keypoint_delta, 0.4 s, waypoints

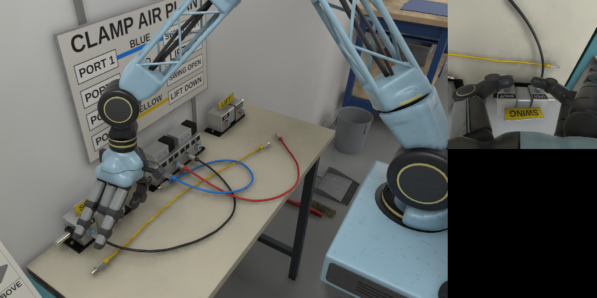R -230 642 634, -7 99 -15, -43 -17 -89, 30, tips 0 -28 157, 30 125 157, 0 26 160, -30 122 160. Camera 726, 0 58 81, 100 0 0

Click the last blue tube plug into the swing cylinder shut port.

R562499588499500505522502497t500500500i500499501m500500500r500504496
